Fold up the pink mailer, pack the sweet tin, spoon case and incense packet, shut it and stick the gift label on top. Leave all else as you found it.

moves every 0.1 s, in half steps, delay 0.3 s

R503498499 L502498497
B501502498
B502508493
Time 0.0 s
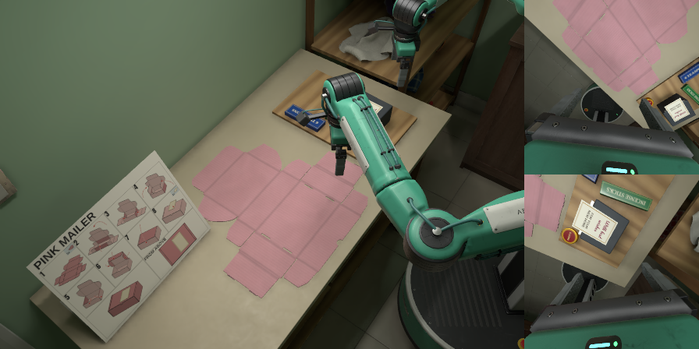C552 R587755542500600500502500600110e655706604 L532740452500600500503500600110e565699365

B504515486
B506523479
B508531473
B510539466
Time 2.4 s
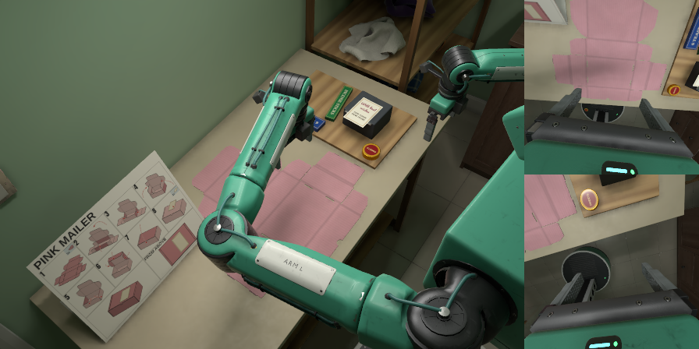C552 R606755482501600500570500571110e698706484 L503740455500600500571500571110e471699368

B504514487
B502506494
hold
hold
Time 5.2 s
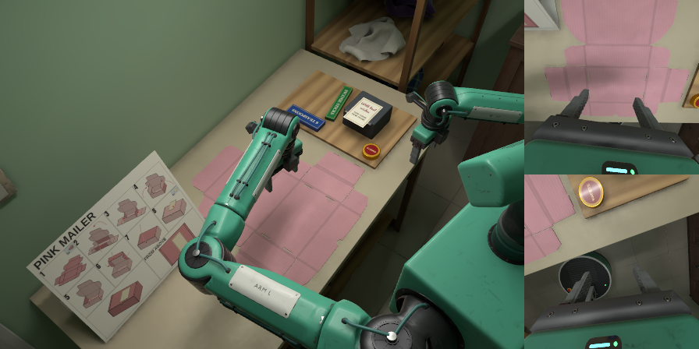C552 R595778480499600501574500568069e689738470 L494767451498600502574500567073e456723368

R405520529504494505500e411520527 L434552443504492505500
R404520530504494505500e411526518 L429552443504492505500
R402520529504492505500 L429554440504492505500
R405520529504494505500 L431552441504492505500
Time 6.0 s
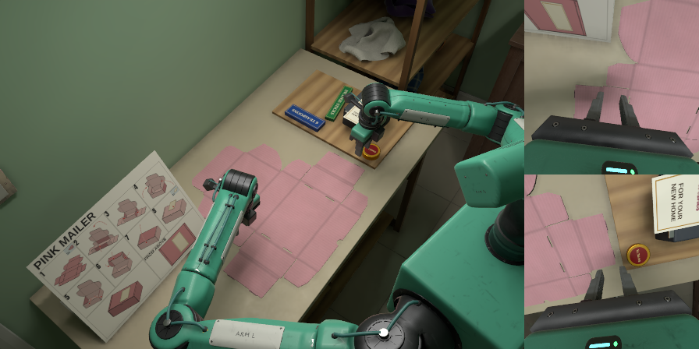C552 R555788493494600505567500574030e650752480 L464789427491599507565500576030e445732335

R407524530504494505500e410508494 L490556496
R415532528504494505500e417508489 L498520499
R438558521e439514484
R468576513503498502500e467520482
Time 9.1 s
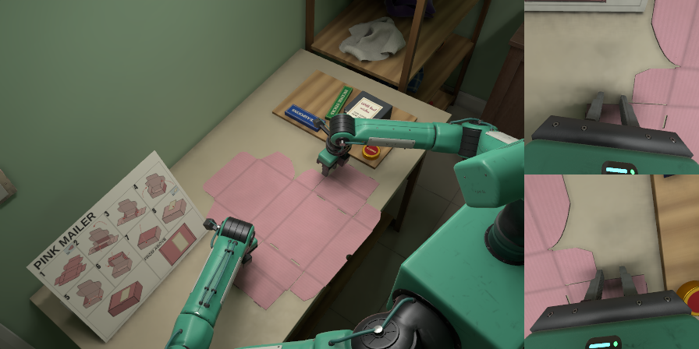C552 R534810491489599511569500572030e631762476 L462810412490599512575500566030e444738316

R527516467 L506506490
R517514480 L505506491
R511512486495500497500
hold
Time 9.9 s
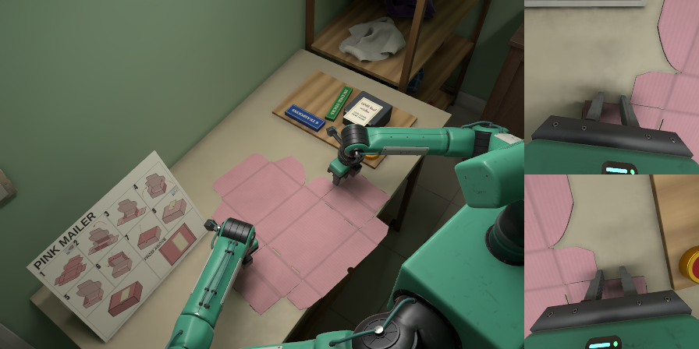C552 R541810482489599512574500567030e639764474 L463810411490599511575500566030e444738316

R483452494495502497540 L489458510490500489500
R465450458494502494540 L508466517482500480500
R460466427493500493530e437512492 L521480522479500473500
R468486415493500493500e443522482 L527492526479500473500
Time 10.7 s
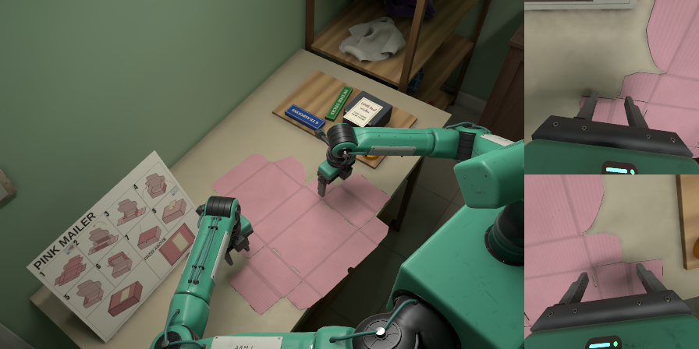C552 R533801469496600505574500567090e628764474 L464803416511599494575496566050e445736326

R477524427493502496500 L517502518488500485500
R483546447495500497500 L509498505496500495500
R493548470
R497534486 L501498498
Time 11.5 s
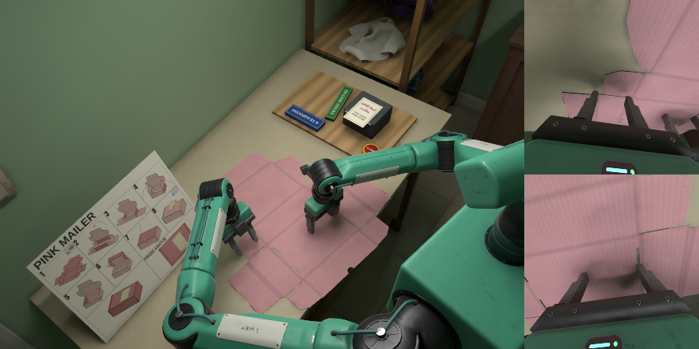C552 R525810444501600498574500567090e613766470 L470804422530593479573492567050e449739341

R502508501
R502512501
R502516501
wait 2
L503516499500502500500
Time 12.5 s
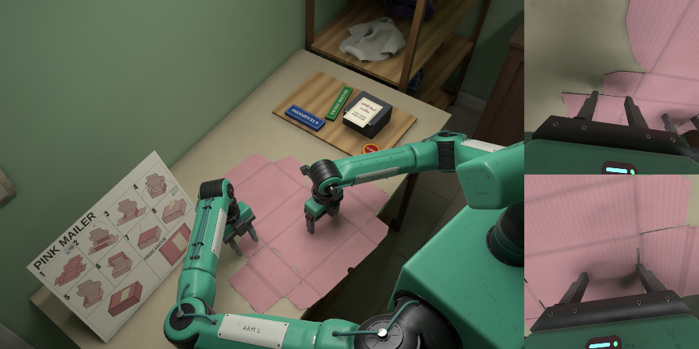C552 R525810444502600499574500567090e612766470 L470805422529593479574492567050e449740342

L515502514
L513500513
L513496510
L513486510
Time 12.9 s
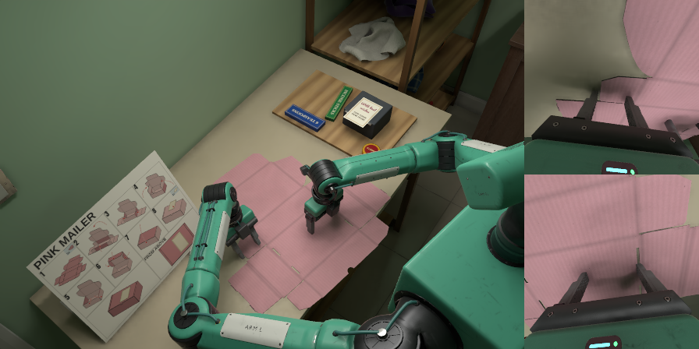C552 R525810444501600499574500567090e612766470 L472809423529593479575492566050e451742343

L513476510501500498500
L516466512e496484510
L521460515501502498500
L530452523501502498500
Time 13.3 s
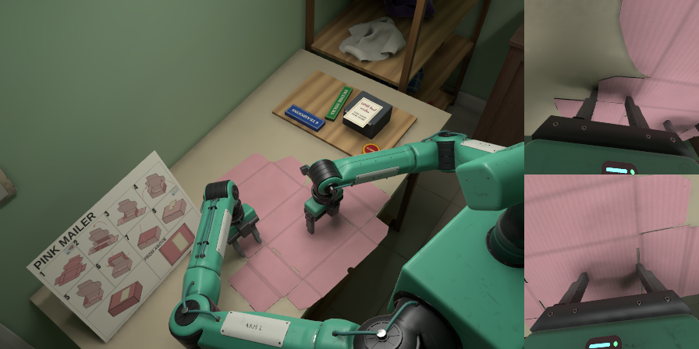C552 R525810444502600499575499567090e612766470 L472808424528593478575494566052e451742344

L540452531501500498490
L551458543
L560474551507500493475
L566508557515500483500
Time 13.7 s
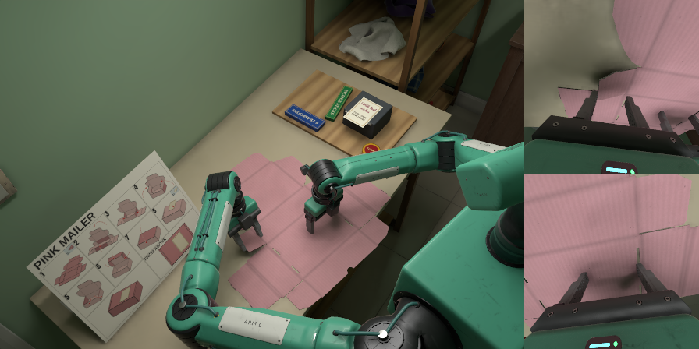C552 R525810444502600499575499566090e613766470 L474800425526594476575496566052e450738347

L560546551519500476500
R503522499 L545574537523500474500
L532584524522500476500e520554486
L520544517515500483500
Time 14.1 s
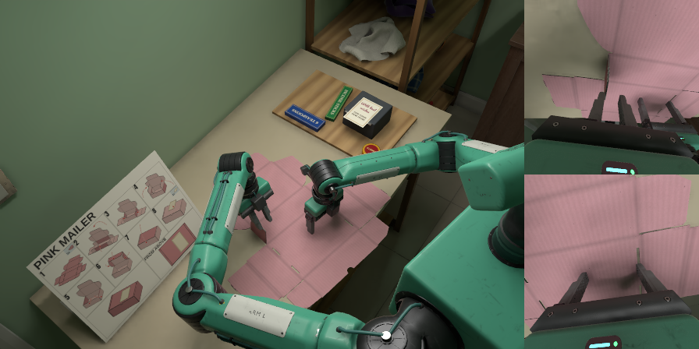C552 R525810444501600499575500566090e612766470 L485792435530593480575490566025e453737355

R503520499 L511510505508502495474
R503518499 L509476494509512505500
L514454485512524512500
R503520499 L518446478514530516500
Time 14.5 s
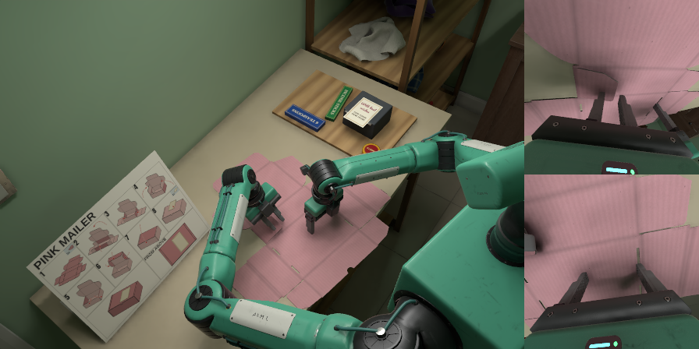C552 R525810444501600499575500566090e612766470 L492805441544589491572471563026e457746354

L522452471514532516500
L525470464514534516500
L527484456514534516500
L531494449514532516500
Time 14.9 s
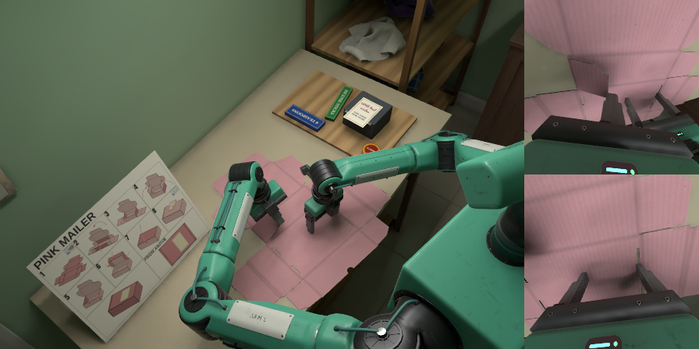C552 R525810444501600499575500566090e612765470 L495797439536593493582472550000e455743352

L533500445512530515500
L534502444511532516500e486492473
L533502443511532516500e487490476
L534502444514532516500e490494475
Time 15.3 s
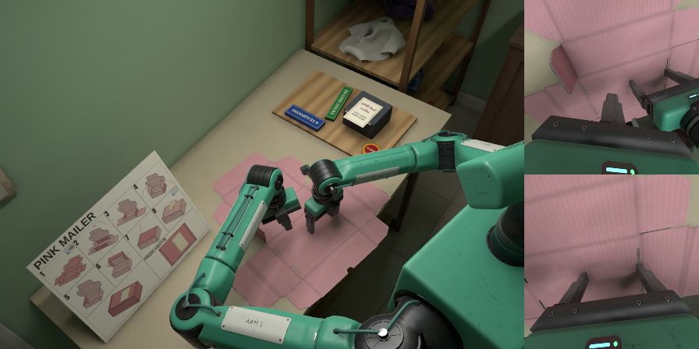C552 R525810444501600499575500566090e612765470 L500793430524597496594478526000e451740346

L534504444514532516500
L535504442514534516500
L534502444512532515500
L534502444512532515500
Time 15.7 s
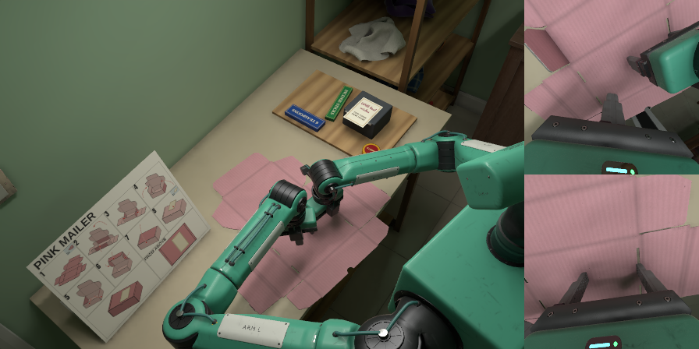C552 R525810444501600499575500566090e612766470 L507793418511599502599488502000e448739340

L534504444513532517500
L535504442513532517500
L534504444514532516500
L532506447514532516500
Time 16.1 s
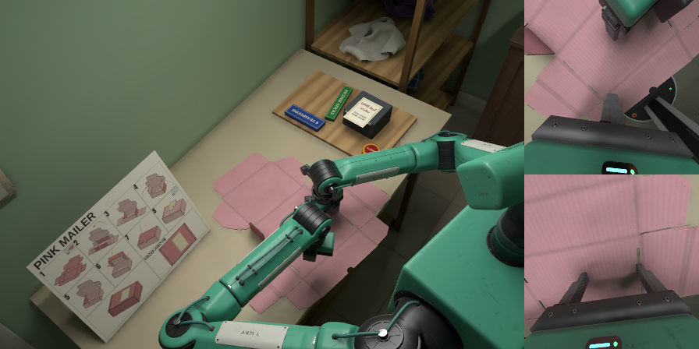C552 R525810444501600499575500566090e612766470 L515794406502599510597501477000e447739335

L533512450513532517500e500508496
L530524459513534517500
L527536472511532516500
L524550480512532515500
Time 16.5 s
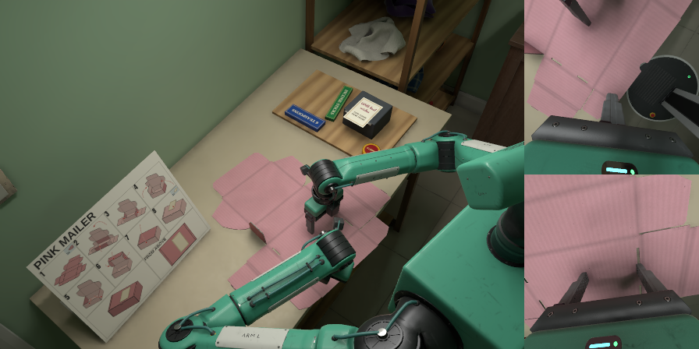C552 R525810444501600499575500566090e612766470 L522795394493597522588516456000e447741332

L523554486512530515500
L514536492508520510500
hold
hold
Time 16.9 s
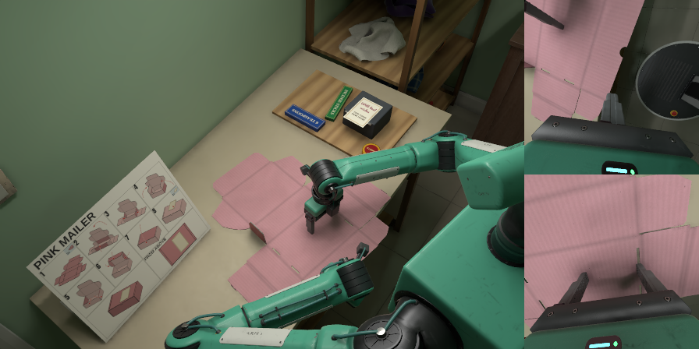C552 R525810444501600499575500566090e612766470 L528802387488594533573531439000e449745332

hold
hold
L500500500
L498502499
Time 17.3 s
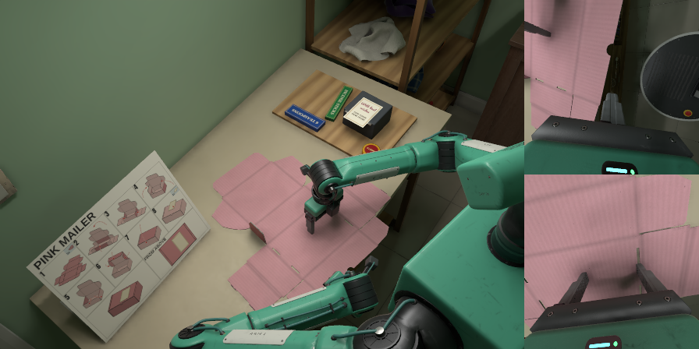C552 R525810444501600499575500566090e612765470 L529807386488592538566536434000e450748331

hold
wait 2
L498522503
L496540507
L489540514
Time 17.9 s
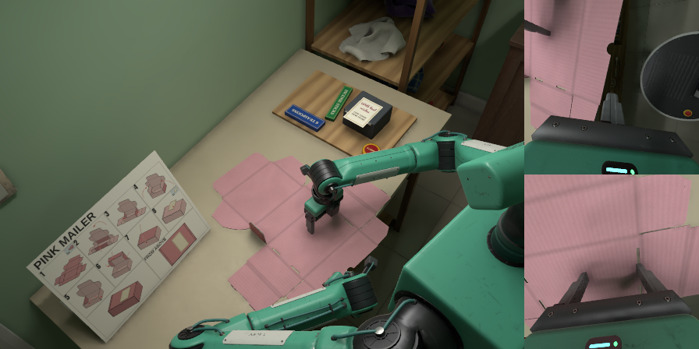C552 R525810444501600499575500566090e612765470 L529807386488592538566536434000e450748331

L481522524e495490501
L483490520493500493500e485470505
L490460513485502486500e477452507
L489440514479504480500
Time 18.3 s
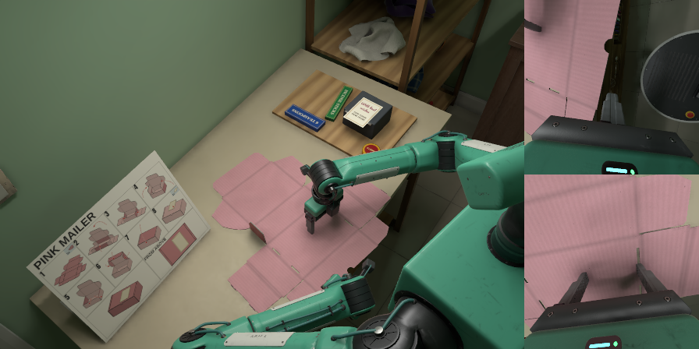C552 R525810444501600499575500566090e612766470 L528813387488592537566536434000e451750330

L480432525476504478500
L468434541475506475500
L459442555477506476500
L449464565484502483500
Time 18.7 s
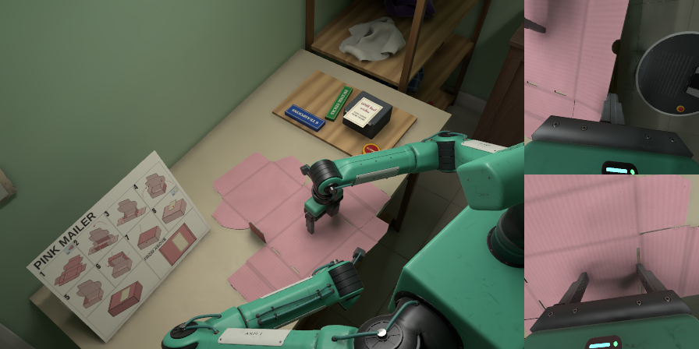C552 R525810445501600499575500566090e612766470 L525807390496596528568523430000e447741331

L443490566492500490500
R505522496 L442518561
L450532551e503502511
L469528532e503502511
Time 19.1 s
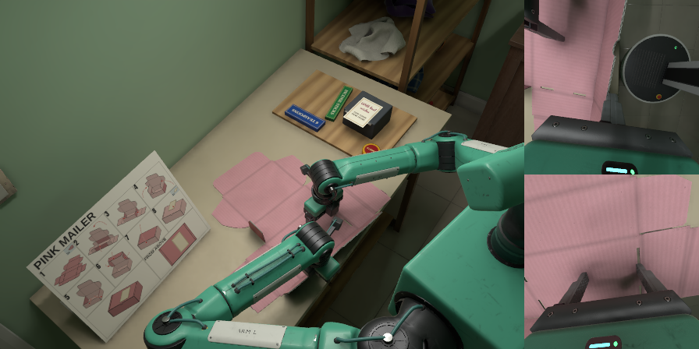C552 R525810445501600500575500566090e612766470 L518796399512599512567501425000e443727332

L485516512
hold
L500500496
L516484474
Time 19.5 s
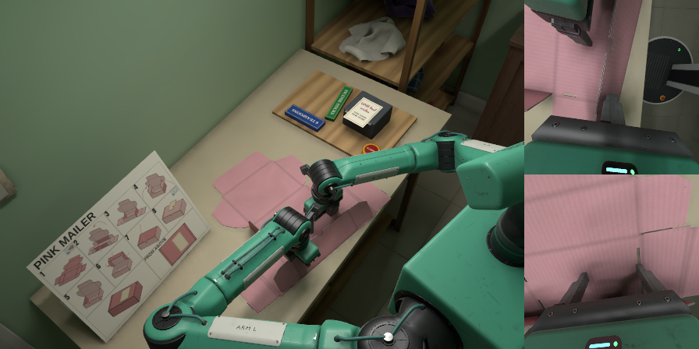C552 R525810445501600500575500566090e612766470 L508800409514598510567498425000e443726334

L531468449
L539476428
L537494420500500500540
L527512413500500500540
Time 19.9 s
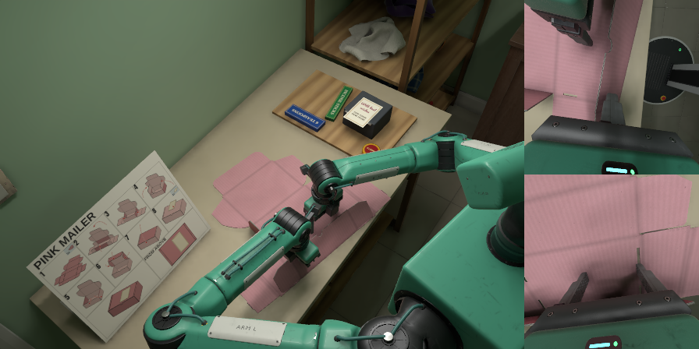C552 R525810445501600500575500566090e612766470 L509799408514599510567499425000e443726333

L511522413500500500540
L499532413498502499540
L489532423498500499533e499498425
L467514466499500502500
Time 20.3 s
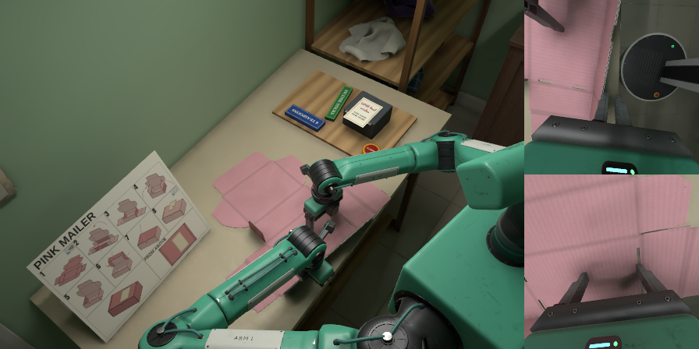C552 R525810445501600500575500566090e612766470 L516797392513599511567499426023e441727324

L447492517
L448484555
L465488572
L495494581
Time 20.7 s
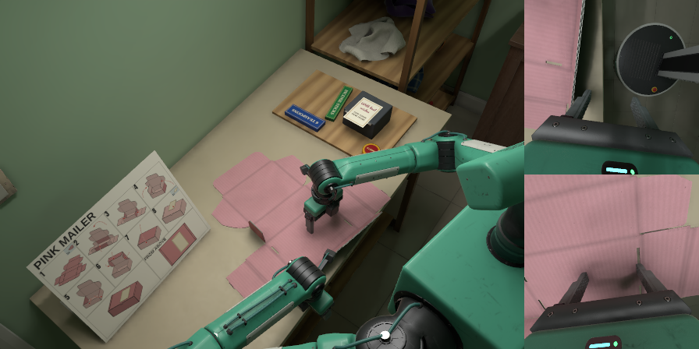C552 R525810445501600500575500566090e612765470 L513802378513599511567499426075e441727309

L521498581
L546506566e512518592
L559512550500500500460e516520585
L545506537501500498460
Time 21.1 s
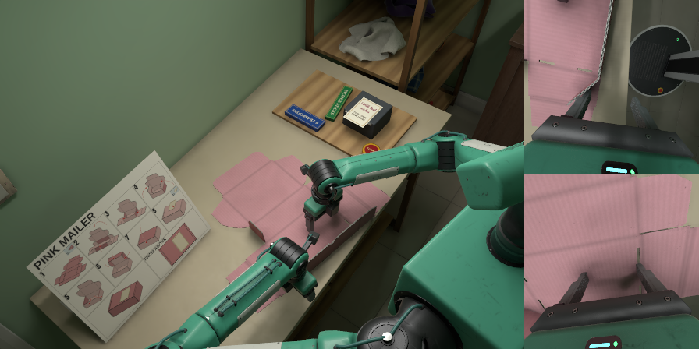C552 R525810445501600500575500566090e612765470 L505800389513599510567499425075e440724316

L524500526501500498460
L511496521500500500460
L506496520502500501469
R505522499 L510498511
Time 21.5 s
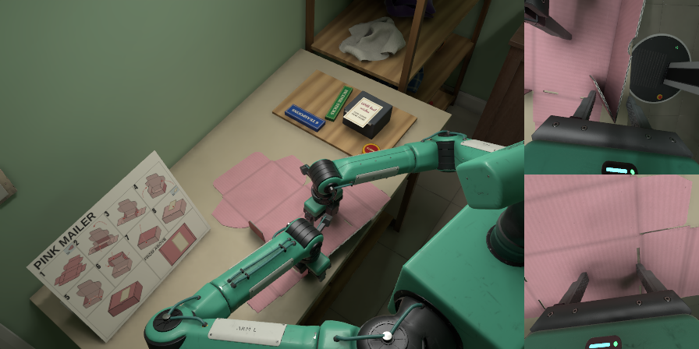C552 R525810445501600500575500566090e612765470 L515801402513599510567499426047e443728333

hold
R503520499 L507498504499504497500
L507496504499504497540
L509486501499504497540
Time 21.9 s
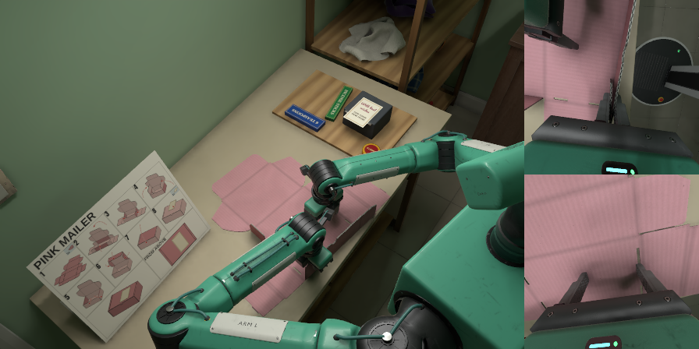C552 R525810444501600499574500567090e612765470 L516801406512599511568500427008e444728337

L508472495500504500531
L504448493500502500500
L502432492
L501450494
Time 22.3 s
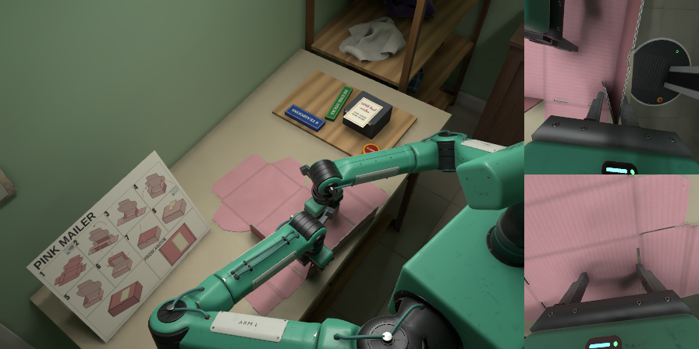C552 R525810444501600499574500567090e612765470 L517800406513599511567499426030e444728337

hold
hold
hold
hold
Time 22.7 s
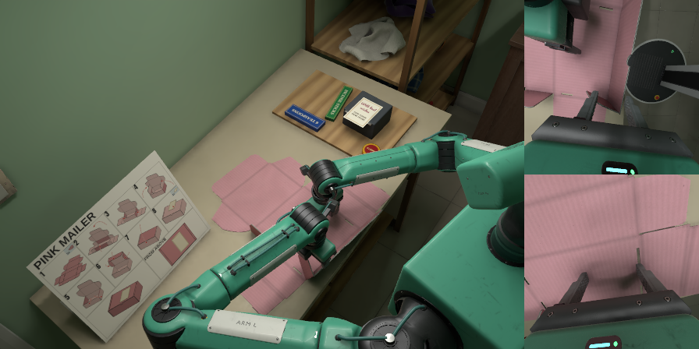C552 R525810444501600499574500567090e612765470 L517789405513599511567499425050e443723336

hold
hold
hold
hold
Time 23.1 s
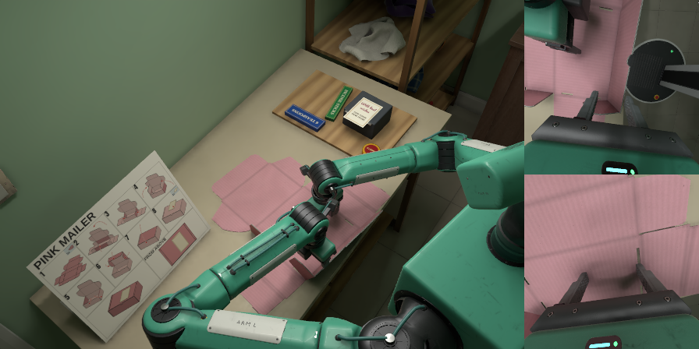C552 R525810444501600499574500567090e612765470 L517788405513599510567499425050e443723336

R507474504 L484482526
R512430507e499466528 L466472552
R515392509e496426552 L455486566e503480523
R521390504499502502460e497404562 L457516563500500500532
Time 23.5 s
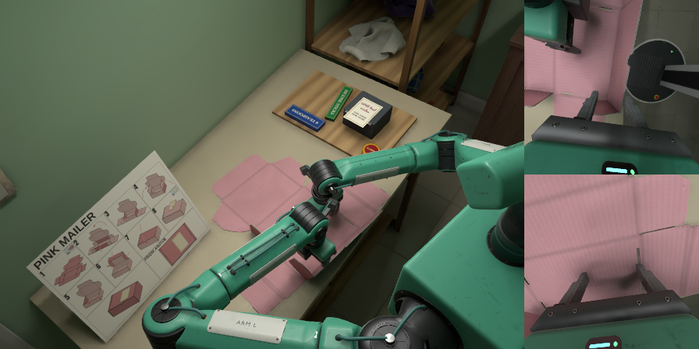C552 R525810444501600499574499567090e612765470 L517788405513599510566499425050e443723336

R527414498497512501460e508416552 L471552543
R533448492494524499460e520448533 L486580519
R535472489491534499460e527478517 L496594502
R536486487491536499461 L501586498
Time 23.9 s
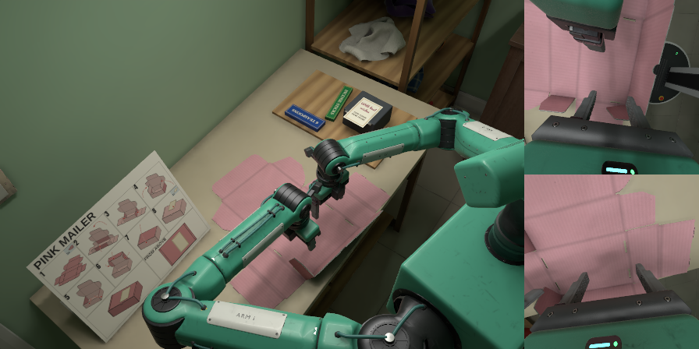C552 R528790446501600498575501566077e612753480 L508788418513599510566499425067e443720340

R537494485491538499500 L502566497
R538496484491538499500 L501542498
R541498483493538500500 L501520498
R540500485493536500500 L502512497
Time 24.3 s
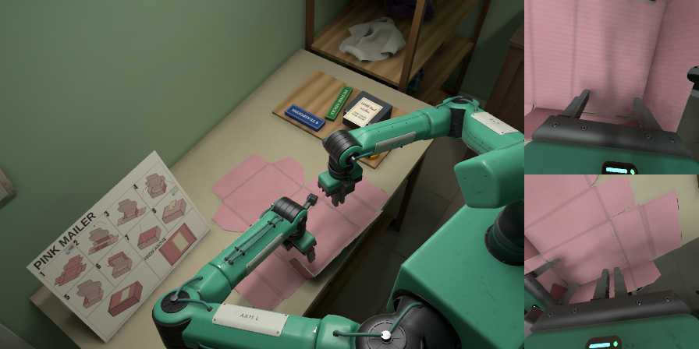C552 R535785444500600493589503546009e618746484 L507807420513599510566498425082e446729342

R539500486491538499500
R537498485491538499500
R540498485493538500500
R540500485493536500500
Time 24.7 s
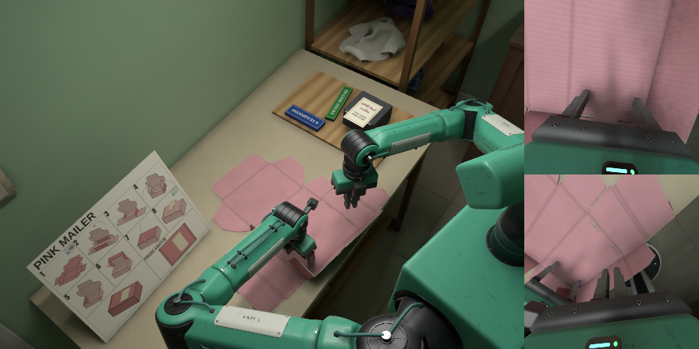C552 R544784440497599487598505520009e627749484 L507809420512599511567500425082e446731341

R540500485490536501500
R538498484491538499500
R538498484491538499500
R538498484493538500500
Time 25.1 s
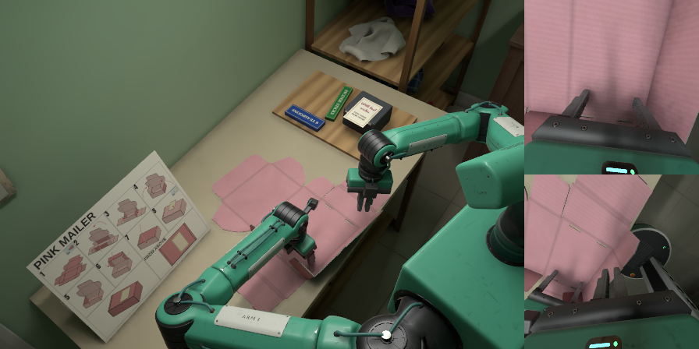C552 R552784437493598483600506492009e637751483 L507809420512599511567500425082e446731341

R540498485493538500500
R540498485493536500500
R537500485491536499500
R535500484491538499500
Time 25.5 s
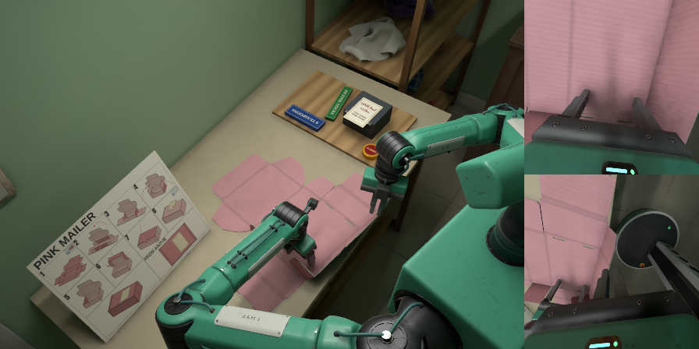C552 R560784434487597480593505464009e648752481 L507809420512599511567500425082e446731342

R533504485493538500500
R530512486493536500500
R527532486493530500500
R520556486496520500540
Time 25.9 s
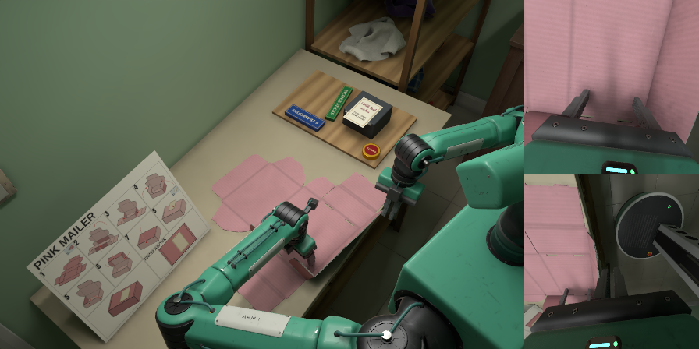C552 R568784431482596479580502440009e659752478 L507809420512599511567500425082e446731342

R507582488497510501540
R495594492500504500540
R493566496500502500531
hold
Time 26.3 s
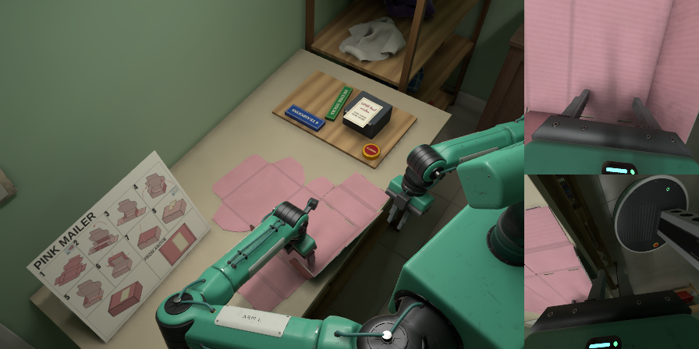C552 R573792428477595478567499426033e669753474 L507809420512599511567500425082e446731342

hold
hold
hold
hold
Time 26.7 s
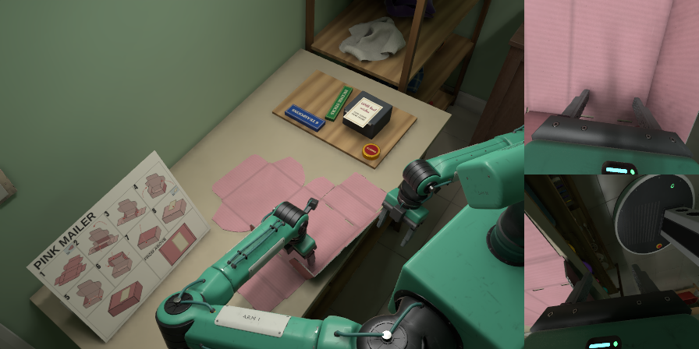C552 R572803427477595478566499425075e671757470 L507809420512599511567500425082e446731342

hold
hold
R498500499
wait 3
L502512497
L502516497
hold
hold
R487490529 L502518497
R470482557 L502520497
R449482560
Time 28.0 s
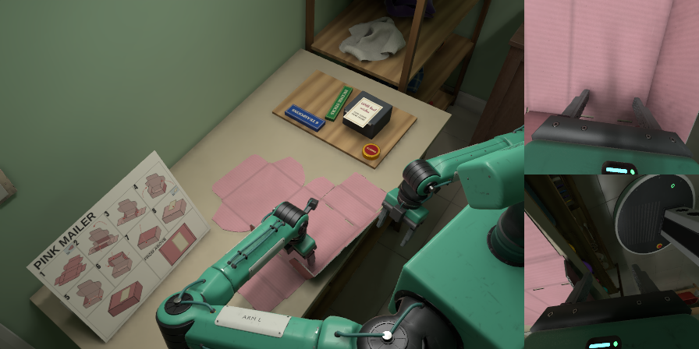C552 R571803427477595478566499425075e671757470 L507809420512599511567500425082e446731342

R433488541
R422492513
R418496488
R430504462
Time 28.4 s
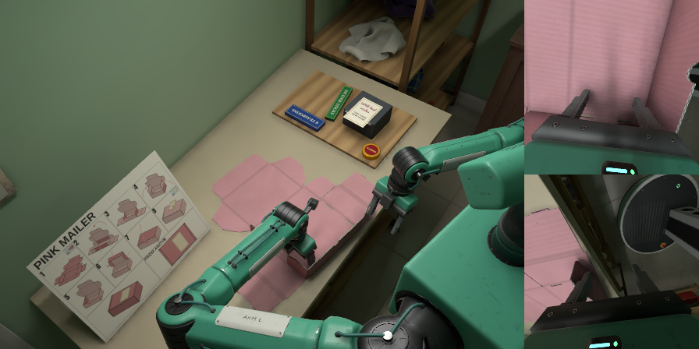C552 R564801437477595478566499425074e667756473 L507809420512599511567500425082e446731342

R445510448502498501460
R460506459502498501460
R472498481500500500460
R475494494499500502460
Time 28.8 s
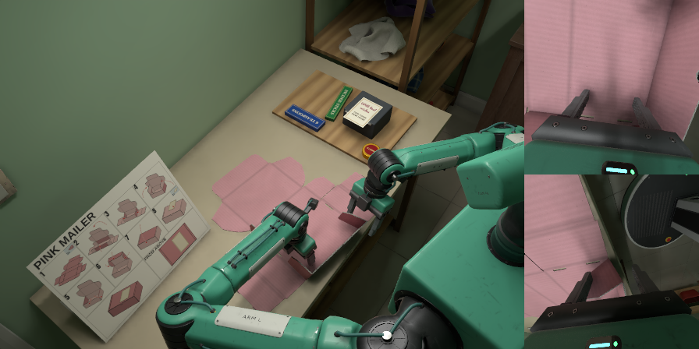C552 R549801433477595478566499425074e650763473 L507809420512599511567500425082e446731342

R479496496499500502466
R488496497
R503500499500500500500 L502500501500500500500
R503500499
